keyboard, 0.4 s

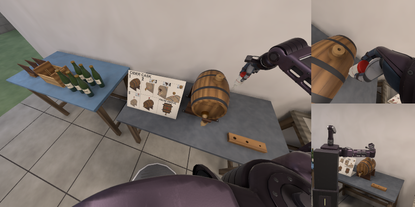R 444 349 423, 0 100 0, 41 0 91, 29, tips 13 14 105, 20 55 106, 5 57 105, -9 35 48, -18 35 43. Base. Camera 734, 0 81 59, 100 0 0

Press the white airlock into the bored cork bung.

> a52 r43 w55 q15 x15 thumb -1 0 -1 ring 0 1 -1
